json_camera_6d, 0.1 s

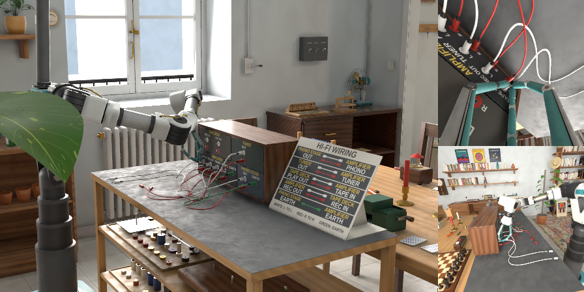R -94 61 2736, 28 90 34, -70 -6 71, 7, tips 0 -12 198, 6 7 197, -6 7 198. Base. Camera 700, 0 -98 -20
{"arm": {"position": [-0.094, 0.061, 2.736], "rotation": [-0.660, 0.440, -0.609, -0.697, -0.058, 0.715], "gripper": 0.007, "thumb": [0.000, -0.012, 0.198], "index": [0.006, 0.007, 0.197], "middle": [-0.006, 0.007, 0.198]}, "base": [0.000, 0.000, 0.000]}

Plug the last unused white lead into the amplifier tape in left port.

{"arm": {"position": [-0.113, 0.041, 2.717], "rotation": [-0.596, 0.461, -0.658, -0.756, -0.046, 0.653], "gripper": 0.012, "thumb": [0.000, -0.014, 0.198], "index": [0.009, 0.008, 0.197], "middle": [-0.011, 0.009, 0.198]}, "base": [0.000, 0.000, 0.000]}
